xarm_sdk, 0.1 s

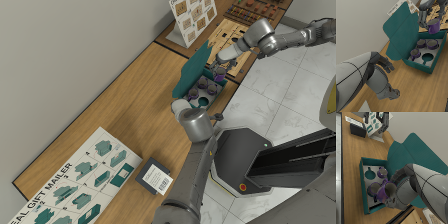R 459 -85 889, 0 0 -100, 70 72 0, 47, tips 13 19 134, 26 83 135, 7 82 136, -11 47 60. L 460 247 928, 0 0 -100, -87 50 0, 61, tips 12 -12 134, 25 -89 135, 7 -89 135, -11 -43 71. Base. Camera 332 471 1548, 28 -30 -91, -79 -62 -4
right.set_servo_cartesian([459.3, -85.2, 889.2, -180.0, 0.0, 135.9])
right.set_gripper_position(388)
right.move_thumb(13.4, 19.0, 133.9)
right.move_index(25.9, 83.0, 135.4)
right.move_middle(6.7, 82.0, 135.5)
right.move_ring(-11.2, 47.0, 60.2)
left.set_servo_cartesian([459.9, 247.2, 928.2, -179.8, -0.2, -119.8])
left.set_gripper_position(496)
left.move_thumb(12.3, -12.5, 133.9)
left.move_index(25.3, -89.0, 135.3)
left.move_middle(6.5, -89.5, 135.5)
left.move_ring(-10.7, -43.5, 71.0)
base.move(0.0, 0.0, 0.0)

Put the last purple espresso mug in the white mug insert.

right.set_servo_cartesian([452.5, -30.7, 890.4, -179.9, 0.0, 137.4])
right.set_gripper_position(267)
right.move_thumb(16.4, 49.0, 126.9)
right.move_index(23.7, 66.9, 132.8)
right.move_middle(6.5, 66.8, 131.4)
right.move_ring(-11.1, 47.0, 60.2)
left.set_servo_cartesian([459.9, 247.4, 928.1, -179.8, -0.2, -119.8])
left.set_gripper_position(494)
left.move_thumb(12.0, -12.1, 133.8)
left.move_index(25.3, -89.7, 135.3)
left.move_middle(6.5, -89.9, 135.5)
left.move_ring(-10.8, -44.1, 70.8)
